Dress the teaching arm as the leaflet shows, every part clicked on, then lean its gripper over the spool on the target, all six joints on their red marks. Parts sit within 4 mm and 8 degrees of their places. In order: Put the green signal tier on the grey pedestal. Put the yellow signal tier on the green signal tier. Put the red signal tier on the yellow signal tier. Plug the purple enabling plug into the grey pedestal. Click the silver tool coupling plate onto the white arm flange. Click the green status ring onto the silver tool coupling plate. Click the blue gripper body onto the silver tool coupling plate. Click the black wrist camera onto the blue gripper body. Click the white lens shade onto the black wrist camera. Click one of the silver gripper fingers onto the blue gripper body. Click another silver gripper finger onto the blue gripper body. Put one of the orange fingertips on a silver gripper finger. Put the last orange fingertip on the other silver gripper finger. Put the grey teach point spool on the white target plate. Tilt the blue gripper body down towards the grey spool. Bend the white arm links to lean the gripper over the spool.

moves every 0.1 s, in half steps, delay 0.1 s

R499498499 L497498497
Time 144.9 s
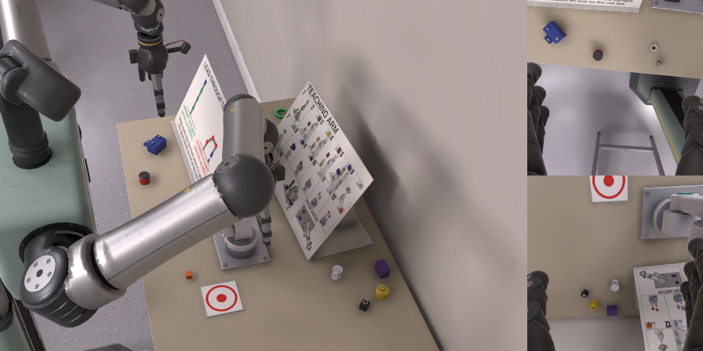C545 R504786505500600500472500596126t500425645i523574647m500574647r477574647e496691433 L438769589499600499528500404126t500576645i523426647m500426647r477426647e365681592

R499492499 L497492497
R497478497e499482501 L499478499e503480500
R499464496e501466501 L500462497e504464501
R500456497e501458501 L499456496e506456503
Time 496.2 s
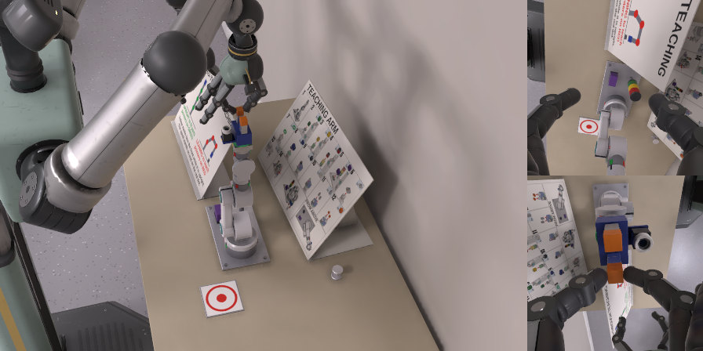C545 R494737541497600501404498471014t500484643i523586642m500515645r477586642e468657466 L466769589500600500590500543065t500542645i523398629m500459647r477398629e411677634

R553484422510504501500t500498501i500509494m500502501r500507495 L531426430498442499500e526444435
R570524412513506504500t500496502i500507495m500503501r500510493 L536432429498442499500e523450436
R572560421513508504500t500495502i500511492m500505501r500508494 L535436431500442500500e529462440
R571584436514508502500t500492501i500506495m500508501r500510492 L534440435500442500500e523462432
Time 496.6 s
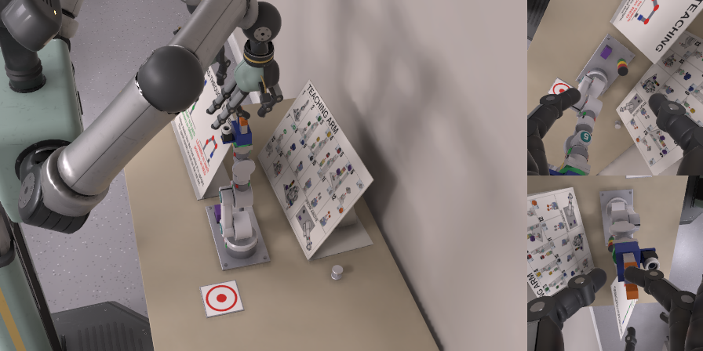C545 R503735527496600508403498474017t500482643i523591639m500517646r477591639e470658452 L474752574500600500564500577065t500542645i523398629m500459647r477398629e416664620

R566594453516508503500t500490501i500507494m500510501r500508493 L534444435498442499500e523464430
R561600464516508503500t500489501i500507494m500510501r500507494 L533444431498442499500e529474429
R561604472516508501500t500492500 L535446425498442499500e527472418
R560606482516508501500t500495500m500504500 L541450418500442500500e531478409
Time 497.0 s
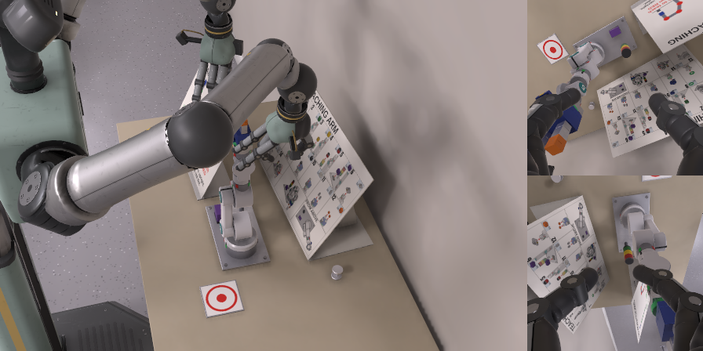C545 R519755516494598520402498480035t500473645i523599632m500526647r477598633e481671438 L482739560500600500523500597065t500542645i523398629m500459647r477398629e421657605

R558610488518510501500r500504496 L545456413500444500500e536486402
R558612494518510501500e544596480 L541482420498454499500e534496414
R556610500517508499500m500501500r500504496 L530506440498468499500e532508443
R555612504517508499500 L516520469498482499500
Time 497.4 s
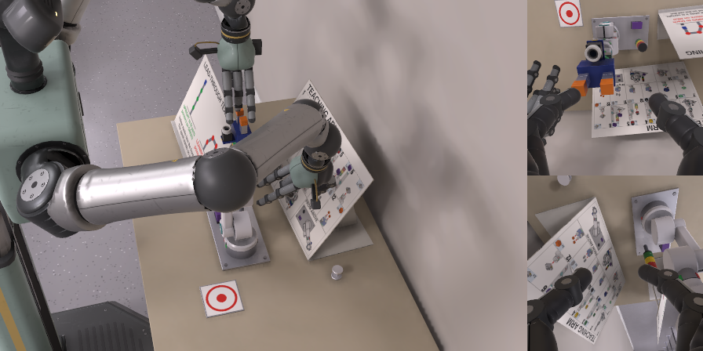C545 R532780513494594533401498486044t500468645i523603629m500530647r477599632e490689432 L492731542500600501483499599065t500542645i523398629m500459647r477398629e427653585

R553610510517508499500r500504496 L502524492498492499500
R553610510515508498500 L495514503
R554610508515508500500 L495504503
R555612506513508500500
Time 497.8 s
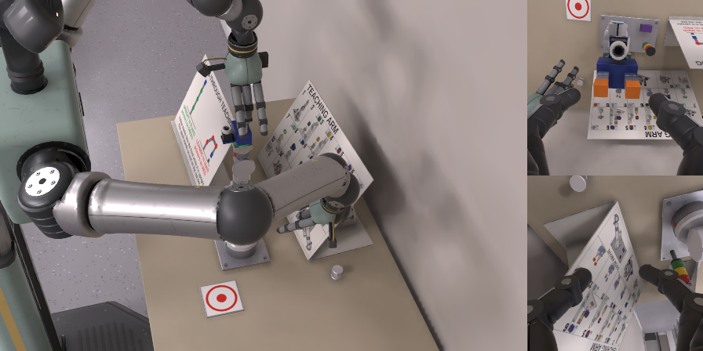C545 R545805514496590543400499492044t500468645i523603629m500530647r477599632e496708433 L494735537499600500474500597065t500542645i523398629m500459647r477398629e431655583

R553610505513506498500
R543594502511506497500
R529576502507504498500
R513552504
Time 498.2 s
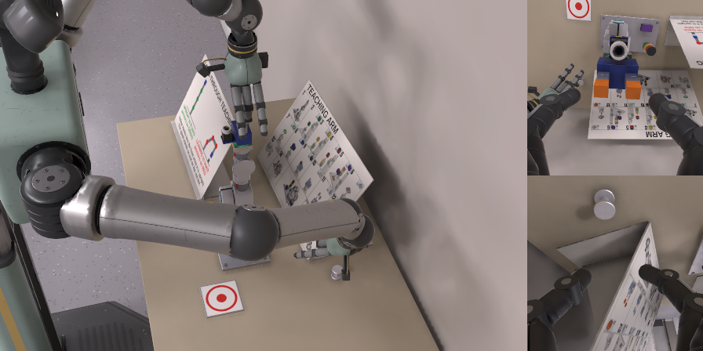C545 R556829514498586551400499497044t500468645i523603629m500530647r477599632e499728440 L495735537500600500475500597065t500542645i523398629m500459647r477398629e432655583

R503534503502502499500
R499514502
R498502501
hold
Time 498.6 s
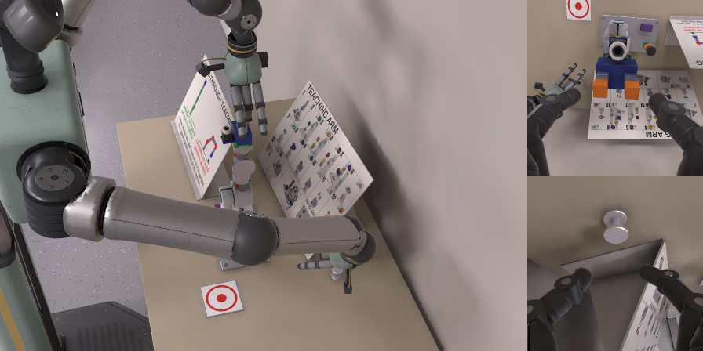C545 R559838514498585553400499498044t500468645i523603629m500530647r477599632e499735444 L494735537500600500475500597065t500542645i523398629m500459647r477398629e431655583

hold
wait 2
R497498503
R496496505
R496496505 L495500503
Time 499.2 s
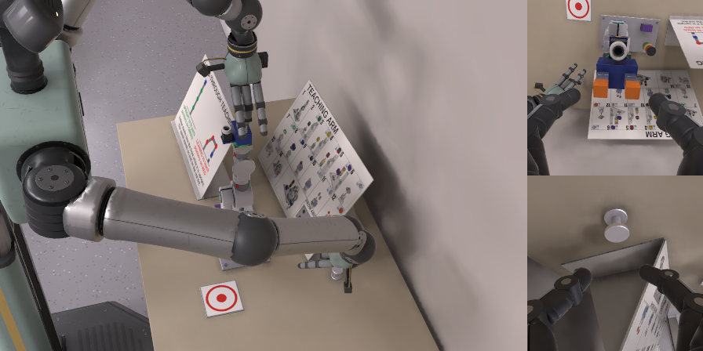C545 R559837514499585553400500498044t500468645i523603629m500530647r477599632e499735444 L494735537500600500475500597065t500542645i523398629m500459647r477398629e431655583

hold
hold
L498498501
R498500501
R496514499
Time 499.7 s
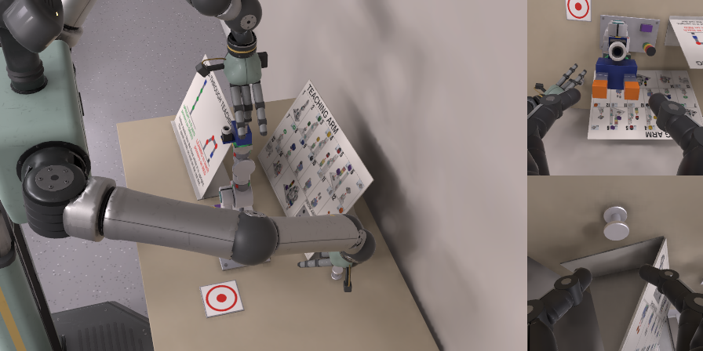C545 R558837515499585553400500498044t500468645i523603629m500530647r477599632e499735444 L494735537500600500475500597065t500542645i523398629m500459647r477398629e431655583

R492528498
R490536497
R493536496499498498500
R493532496
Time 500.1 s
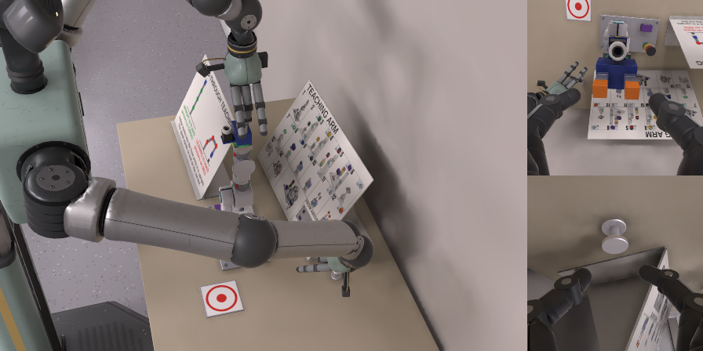C545 R558843514499585553400500498044t500468645i523603629m500530647r477599632e498739446 L494735537500600500475500597065t500542645i523398629m500459647r477398629e431655583

R496524499t500501500m500498500r500503497
R496516501
R498506501t500505499i500499501m500493498r500503498
R498502501t500503500i500499500m500498500r500504496
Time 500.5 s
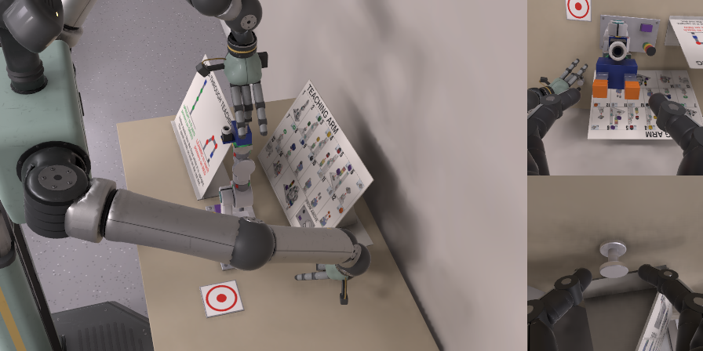C545 R557849514499585553400501497043t500469645i523603629m500529647r477599633e498743448 L494735537500600500475500597065t500542645i523398629m500459647r477398629e431655583

Rm500496499r500504497
Rt500506499i500498502m500491498r500499501
Rt500502500i500503497m500499500r500501499
Rt500504500i500504496m500498501
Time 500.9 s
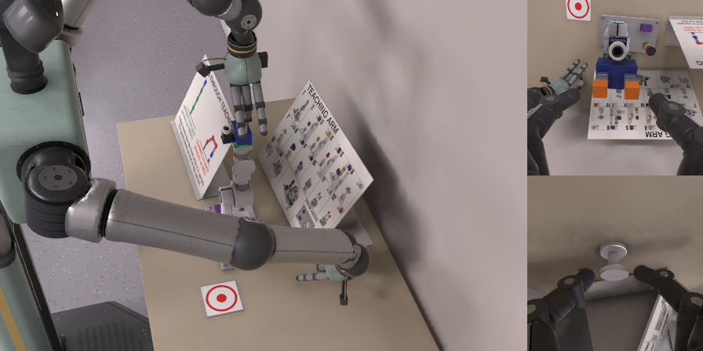C545 R557849514499585553400501497034t500472645i523599633m500524645r477602630e498743448 L494735537500600500475500597065t500542645i523398629m500459647r477398629e431655583

Rt500504501m500499502r500501499
Rm500497501
Rt500504500m500496500
Rt500505500m500495500
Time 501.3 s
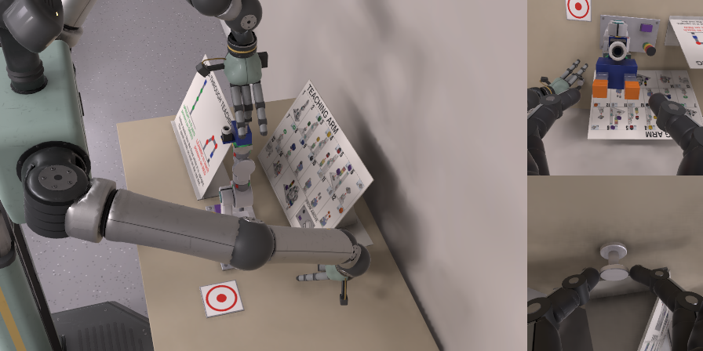C545 R557849514499585553400501497027t500476645i523599633m500521647r477600631e498743448 L494735537500600500475500597065t500542645i523398629m500459647r477398629e431655583

Rt500502499m500497499
Rt500506498i500503498m500491497r500500499
Rt500509496i500499501m500485494r500497503
Rt500511496i500495504m500483493r500494505
Ri500493506r500493505
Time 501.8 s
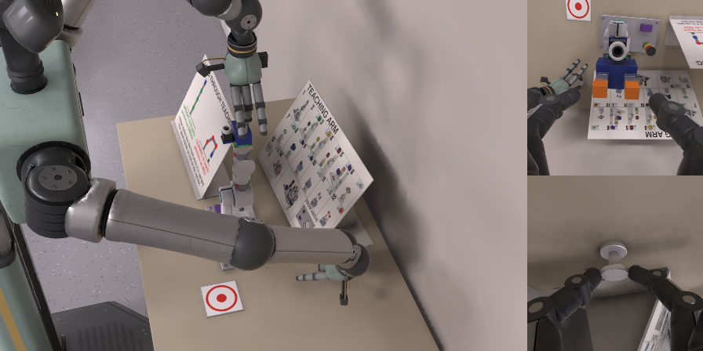C545 R557849514499585553400501497023t500478645i523599632m500519646r477599633e498743448 L494735537500600500475500597065t500542645i523398629m500459647r477398629e431655583

Ri500493505m500484494r500493505
Ri500494504r500495504
Rr500494504
hold
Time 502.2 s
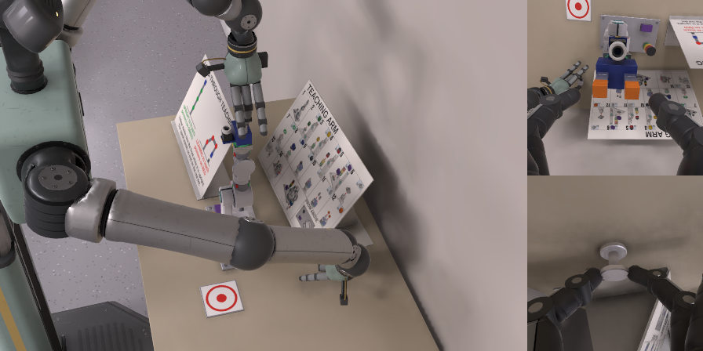C545 R557849514499585553400501497022t500479644i523589640m500519646r477591638e498743448 L494735537500600500475500597065t500542645i523398629m500459647r477398629e431655583

R496494501
R492476500
R484458497i500504498r500498501
R448456486500502500500
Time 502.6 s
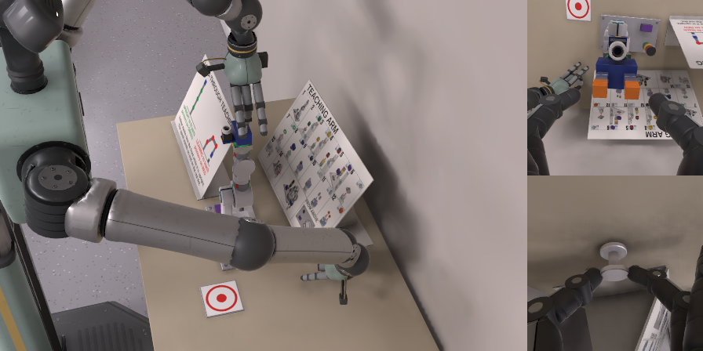C545 R557848514499585553400500497022t500479644i523585643m500519646r477587641e498742446 L494735537500600500475500597065t500542645i523398629m500459647r477398629e431655583

R403464475
R382474469r500498501
R377482471502500501500i500499500
R376488473
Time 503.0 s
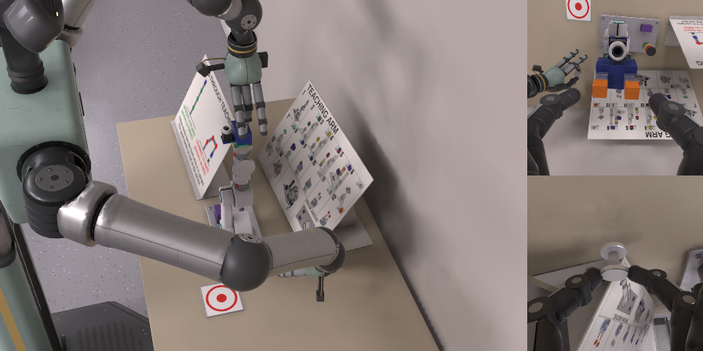C545 R540840509500585552400501498022t500479644i523588640m500519646r477584642e495733427 L494735537500600500475500597065t500542645i523398629m500459647r477398629e431655583

R378486474501502502500i500498501r500498501
R377484471i500496502e461490428
R377480471i500495503e463486437
R379480472e458500439
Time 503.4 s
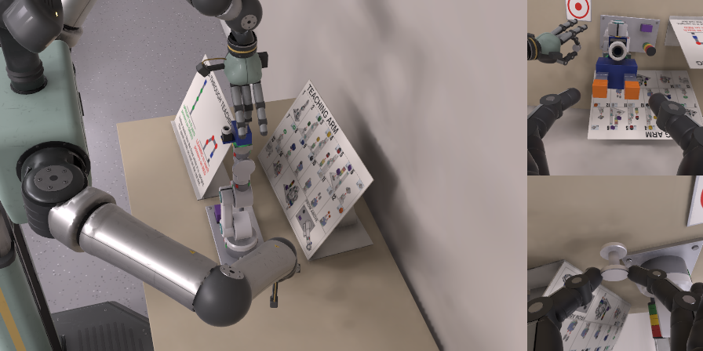C545 R513838503500585553400500500022t500479644i523586641m500519646r477583643e487731409 L494735537500600500475500597065t500542645i523398629m500459647r477398629e432655583

R381482473e449516434
R399494476502502501500e455518449
R426512482e473512471
R457524491e491516495
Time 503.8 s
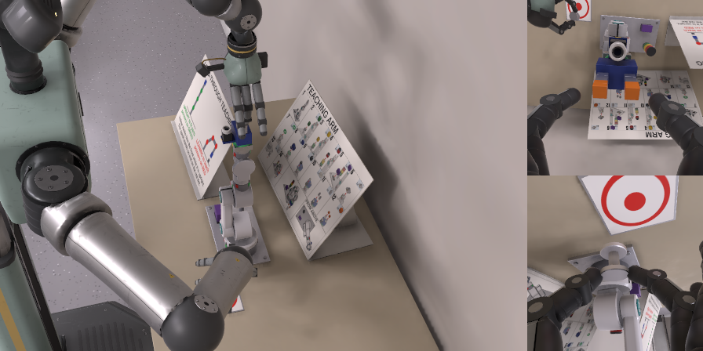C545 R488835497501584554400500500022t500479644i523582644m500519646r477582644e476733395 L494735537500600500475500597065t500542645i523398629m500459647r477398629e432656583

R480528496
R496518501
hold
hold
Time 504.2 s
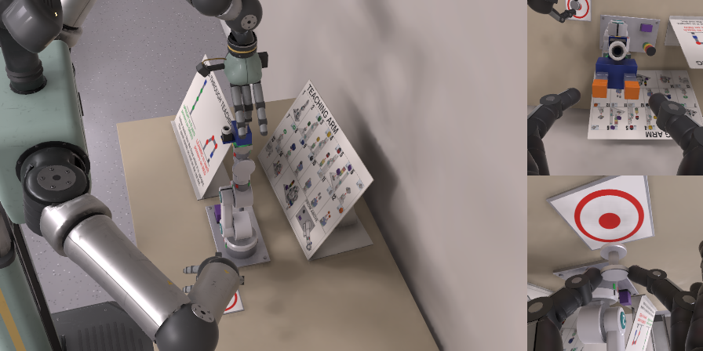C545 R483840496500584554400500501022t500479644i523582644m500519646r477582644e475735395 L494736537500600500475500597065t500542645i523398629m500459647r477398629e432655583

hold
R500510500
R502524499
R501532498
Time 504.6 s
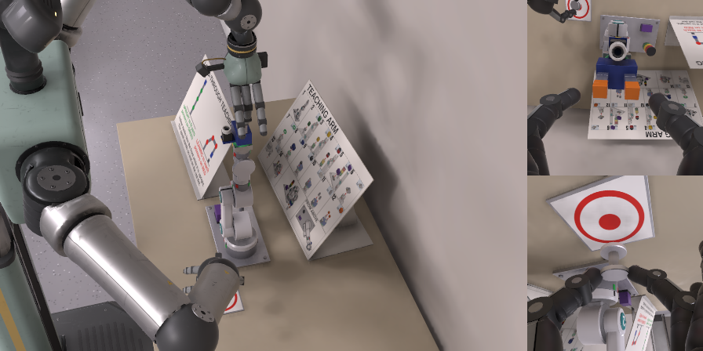C545 R483841495500584554400500500022t500479644i523582644m500519646r477582644e475736395 L494735537500600500475500597065t500542645i523398629m500459647r477398629e432655583

R499530498
R501524498
R498516499
R498512501
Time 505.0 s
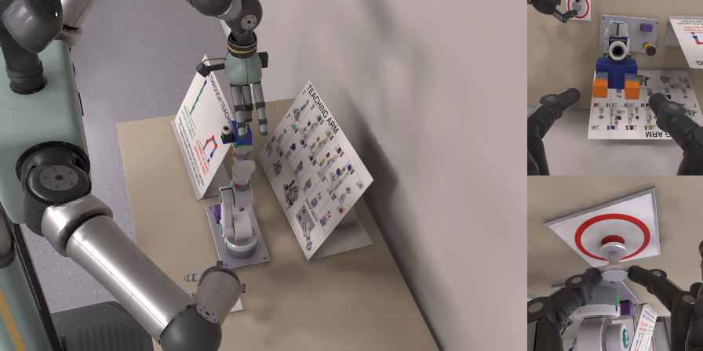C545 R483847495500584554400500500022t500479644i523582644m500519646r477582644e476739397 L494735537500600500475500597065t500542645i523398629m500459647r477398629e432655583

R498506501
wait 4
R500502500
hold
hold
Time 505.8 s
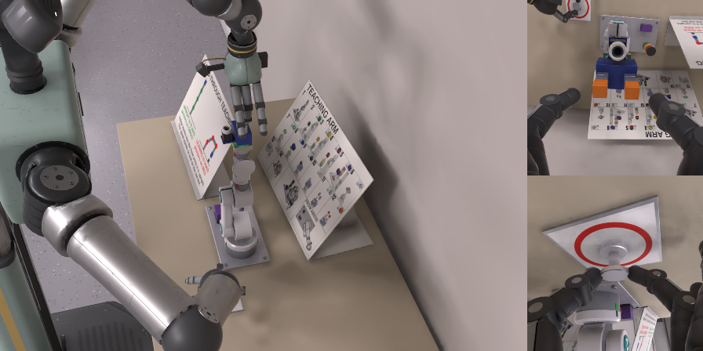C545 R483849495500584554400500500022t500479644i523582644m500519646r477582644e476740397 L494735537500600500475500597065t500542645i523398629m500459647r477398629e432655583

Rt500508498m500488496r500499500
Rt500503499m500496499
Rt500499500m500501500r500501500
R498500499r500501500
Rt500499500
R498498501t500499500m500500499
Rt500497500m500502500
Rt500492500i500507496m500507500r500507496
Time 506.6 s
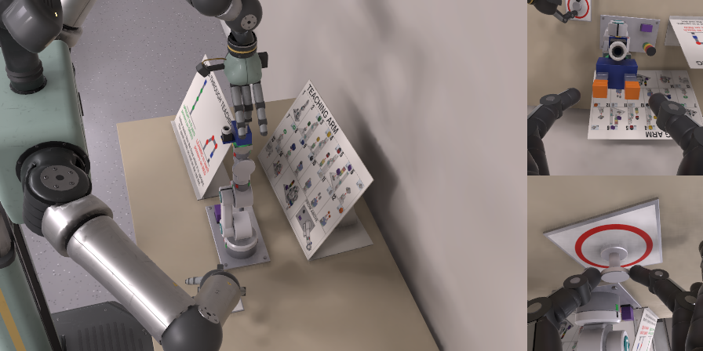C545 R484849495500584554400500500026t500477645i523582644m500521646r477582644e476740397 L494735537500600500475500597065t500542645i523398629m500459647r477398629e432655583

Ri500512493m500507500r500511493
Rt500495500i500512492m500505500r500511493
Ri500509493r500510493
Ri500508494r500509493
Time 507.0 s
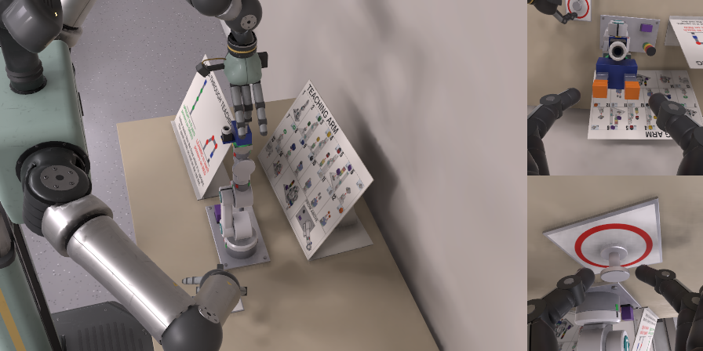C545 R484849495500584554400500500039t500471645i523592638m500528646r477591638e476740397 L494735537500600500475500597065t500542645i523398629m500459647r477398629e432655583

Ri500509493r500507494
hold
Rr500504496
hold
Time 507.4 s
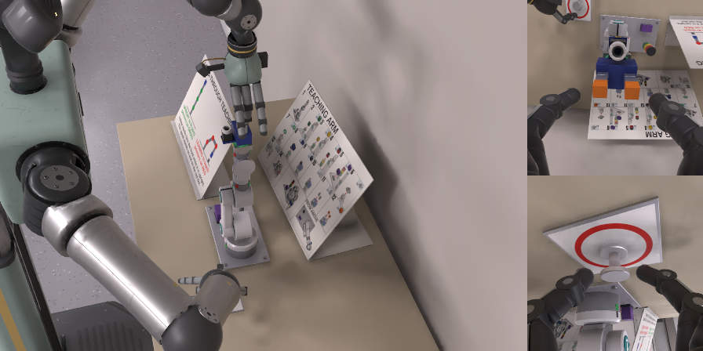C545 R484849495500584554400500500040t500470645i523602630m500528646r477598633e476740397 L494735537500600500475500597065t500542645i523398629m500459647r477398629e432655583

hold
R498492501
R498486501
R498478501r500504496
R498468501
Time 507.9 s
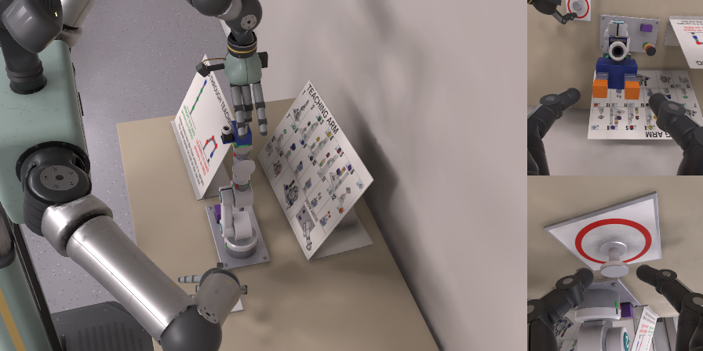C545 R483848495500584554400500500040t500470645i523602630m500528646r477598633e476740397 L494735537500600500475500597065t500542645i523398629m500459647r477398629e432655583

R500456500496500501500
R503444497489500501500e505466497
R515428479475500501500r500504496e517444507
R529410461458498500500e532426526
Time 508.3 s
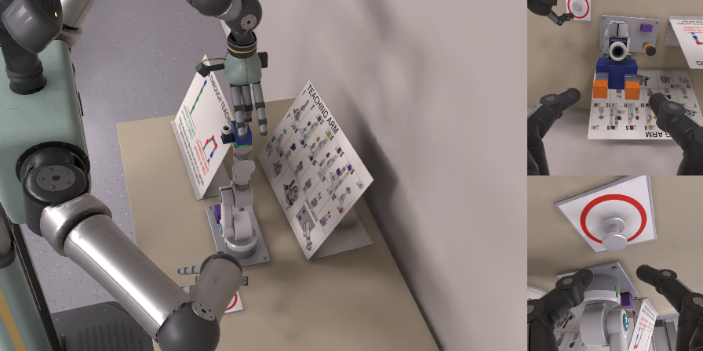C545 R484837494500587549400499501040t500470645i523602630m500528646r477597634e476735395 L494735537500600500475500597065t500542645i523398629m500459647r477398629e432655583

R541404448448498499500e542416548 Le503502497
R544408444444500498500t500498500m500503500
R540418451452502500500t500494500m500506500r500504497
R530432461463502499500t500491500m500509500
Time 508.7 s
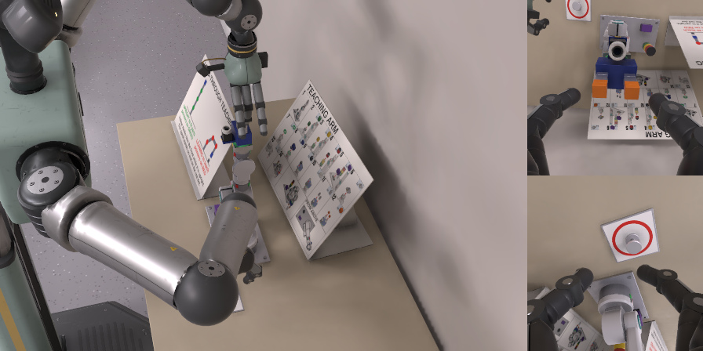C545 R493817482500599516400500500042t500469645i523602630m500529646r477597634e483718402 L494735538500600500475500597065t500542645i523398629m500459647r477398629e432655583

R519452472475500499500t500489500m500511500
R511470484485500500500r500504496
R504484493
Rr500504497
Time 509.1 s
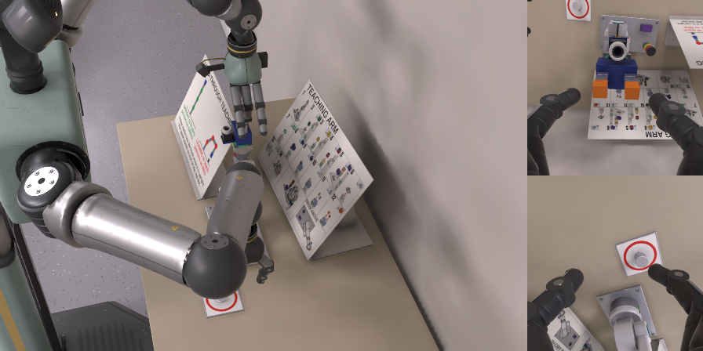C545 R497809476501600501400501501063t500459645i523602630m500540646r477600632e486710409 L494735537500600500475500597065t500542645i523398629m500459647r477398629e432655583

Rr500502498
Rr500504497
L495502503
Rr500501499 L495516503
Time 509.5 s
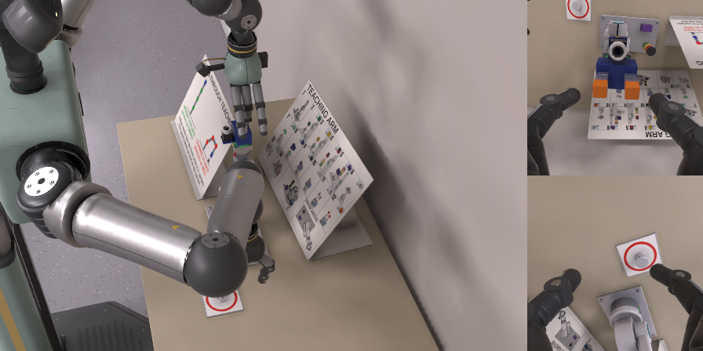C545 R497808476500600500400500501065t500458645i523602630m500541646r477603629e486709409 L494735537500600500475500597065t500542645i523398629m500459647r477398629e432655583

L498532501501498498500
Rr500501499 L498540501
L498540501500498500500
L497540503500498500500
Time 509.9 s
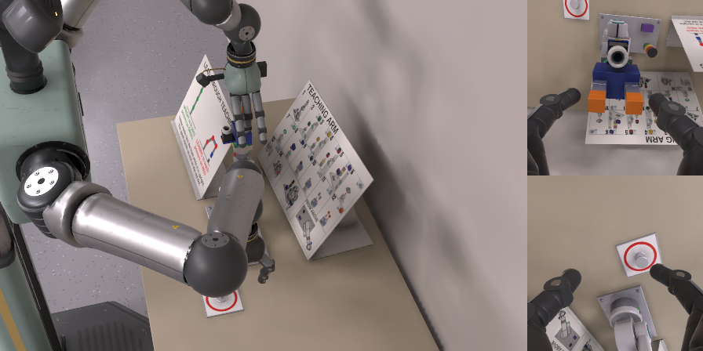C545 R497808476500600500400500501065t500458645i523602630m500541646r477601631e486709409 L494743537500600500474500596065t500542645i523398629m500459647r477398629e434658585

R498498501 L497538503
L497532503
L498524501
L496514501
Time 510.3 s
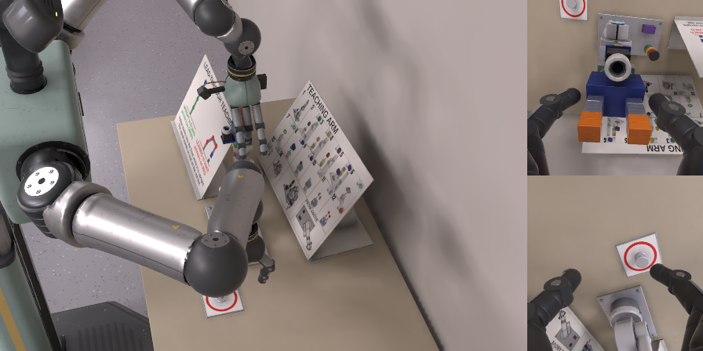C545 R497808476500600500400500501065t500458645i523602630m500541646r477601631e486709409 L494751538500600500473500596065t500542645i523398629m500459647r477398629e438662588

L496508501
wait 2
Lt500498500m500502500
Lt500495500m500505500
hold
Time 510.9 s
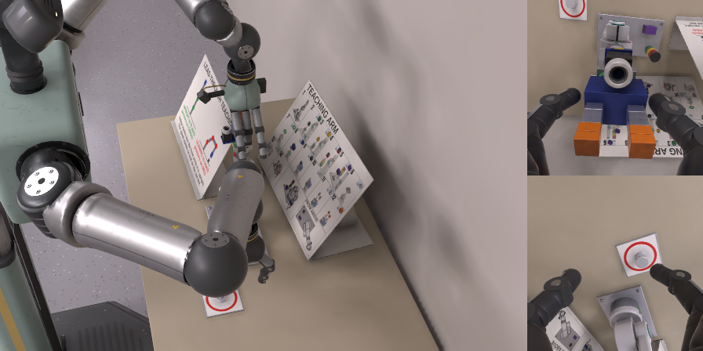C545 R497808476500600500400500501065t500458645i523602630m500541646r477601631e486709409 L494752538500600500473500596065t500542645i523398629m500459647r477398629e439663588

Lt500495500m500505500
Lt500495500m500505500
Lt500495500m500505500
Lt500495500m500505500
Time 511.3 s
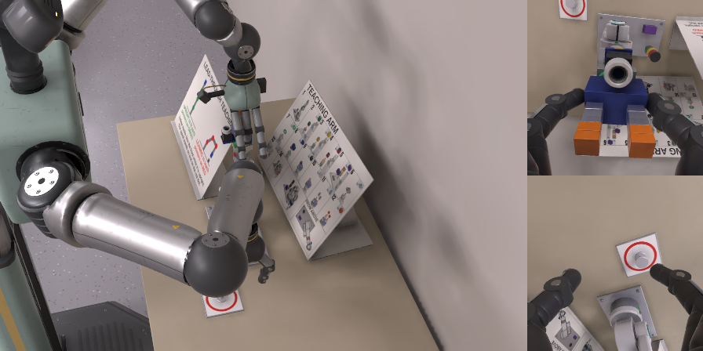C545 R497808476500600500400500501065t500458645i523602630m500541646r477601631e486709409 L494752538500600500473500596054t500537645i523398629m500465647r477398629e439663588

Lt500495500m500505500
Lt500495499i500501501m500507499
Lt500488497i500504504m500519495r500504504
Lt500480494i500506505m500531489r500506505
Lt500478493i500506505m500533488r500506505
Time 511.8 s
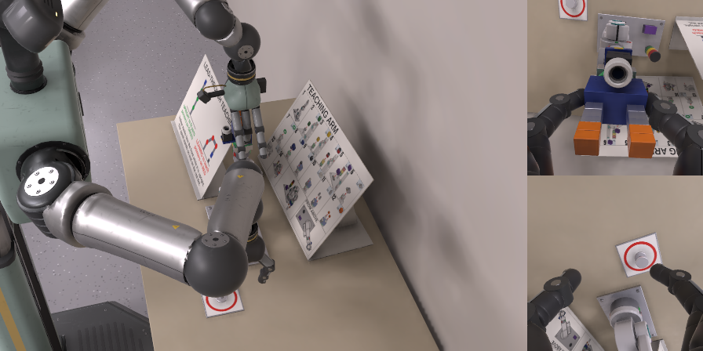C545 R497808476500600500400500501065t500458645i523602630m500541646r477601631e486709409 L494752538500600500473500596047t500533645i523399631m500469647r477399631e439663588

Lt500477493i500506505m500534488r500506505
L498496501i500506505r500506505
L498494501i500507505r500507505
L498492501
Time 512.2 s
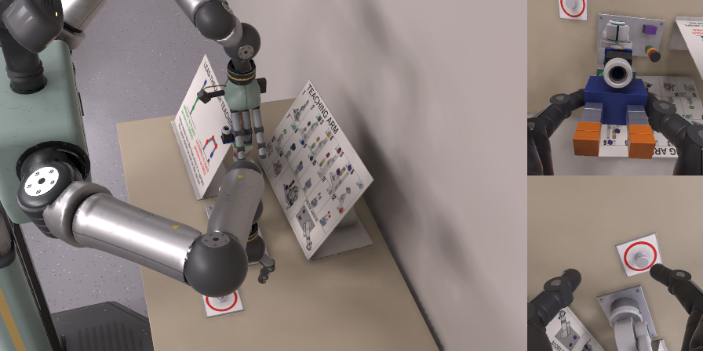C545 R497808476500600500400500501065t500458645i523602630m500541646r477601631e486709409 L494752538500600500473500596046t500532645i523406637m500469646r477406637e439663588

hold
Li500504502r500504503
Li500505503r500505503
Li500505503r500504502
Li500505503r500500499
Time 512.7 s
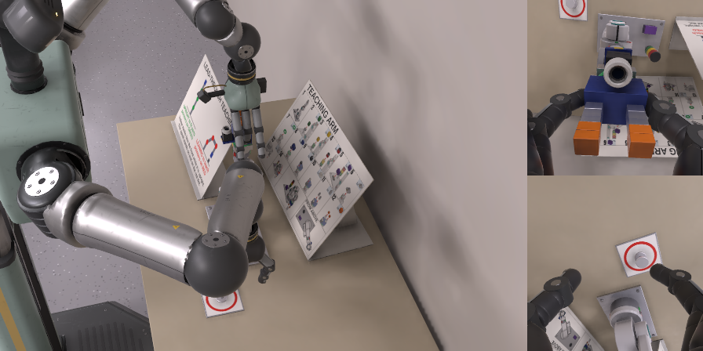C545 R497808476500600500400500501065t500458645i523602630m500541646r477601631e486709409 L494752538500600500473500596046t500532645i523413641m500469646r477413641e439663588

Lr500501500
L498498501i500502501r500504502
L496504501r500506503e499498496
L486504498
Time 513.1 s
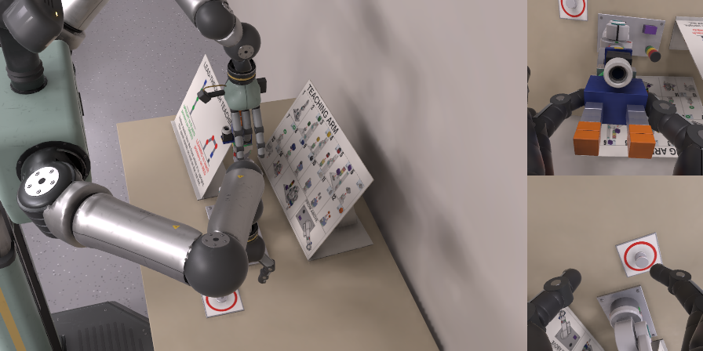C545 R497808476500600500400500501065t500458645i523602630m500541646r477601631e486709409 L494752538500600500473500596046t500532645i523418644m500469646r477416642e439663588

L474506496
L459510492499500502500i500501500r500503501
L447518488499500504500
L445526488498500508500
